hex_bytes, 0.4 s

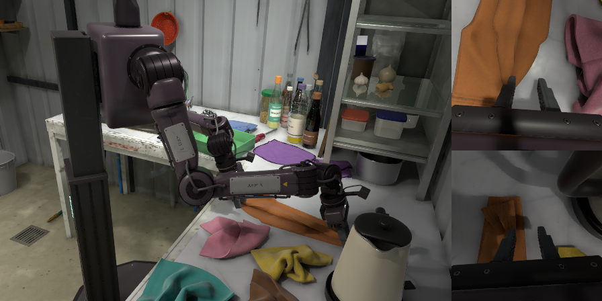R 380 640 811, 39 90 -17, -39 0 -92, 34. L 79 639 988, 37 91 -17, -39 -1 -92, 34. Camera 676, 2 42 91, 100 -5 0

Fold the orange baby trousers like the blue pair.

800800800800800800B06800800800800800800B08
